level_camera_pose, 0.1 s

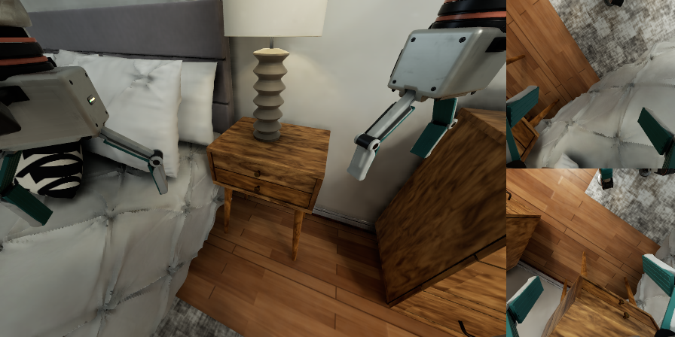R 231 176 230, 1 100 -2, -92 0 -38, 144. L -222 207 172, 1 100 -2, -92 0 -38, 144. Camera 490, 0 62 78, 100 0 0
R558544308501600498408500462144 L445552293501600498408500462144

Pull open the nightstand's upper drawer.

R557550308501600497408500462144 L445556293500600499408500462144
